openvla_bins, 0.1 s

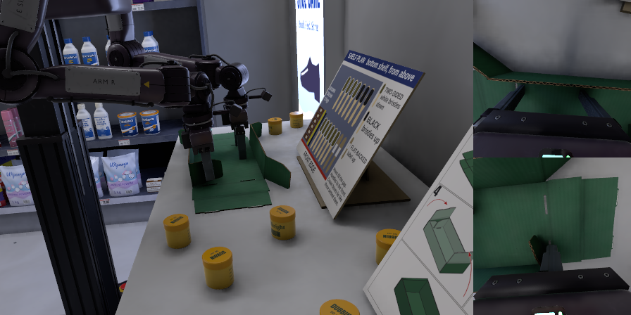R -64 40 950, 16 93 34, 9 33 -94, 0. L 11 -27 1163, 9 94 34, 9 34 -94, 110. Base. Camera 389, -8 -94 -34

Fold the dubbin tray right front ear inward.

123 126 139 129 127 131 1 128 128 128 128 128 128 255 128 128 128
